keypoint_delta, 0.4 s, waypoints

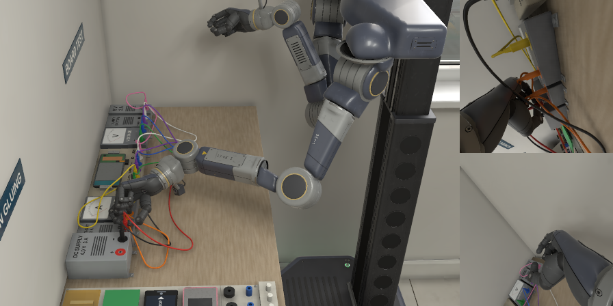R -57 667 1662, -88 42 -22, -24 0 97, 10, tips 18 29 107, 18 65 108, 7 43 74, -10 40 66, -21 39 59. L -243 936 1105, -16 36 -92, 98 -1 -17, 0, tips 18 -36 106, 19 -56 109, 7 -45 63, -10 -43 56, -22 -42 51. Base. Camera 999, 0 55 84, 100 -1 0

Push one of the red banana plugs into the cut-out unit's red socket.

R499501500500499500500499500t500500500i500500500m500500500l500500499 L499505501506498497498498499t501487493i502513492m500500500r500501500l500500500 B500501500
